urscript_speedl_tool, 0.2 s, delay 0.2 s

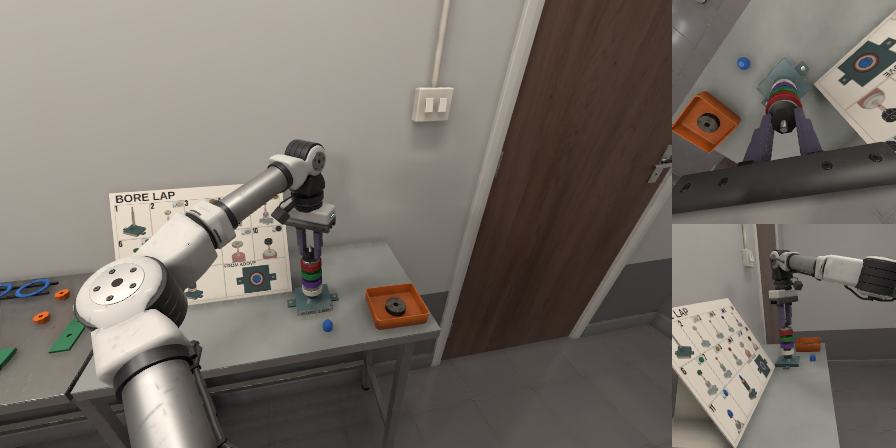R -60 392 553, 0 100 0, -93 0 36, 27. Base. Camera 552, 0 50 87, 100 0 0

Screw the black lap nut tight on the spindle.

speedl(in_tool([0.000, 0.000, 0.000, 0.00, 0.00, 0.00]), a=5)
rq_move(170)
set_base([0.000, 0.000, 0.00])
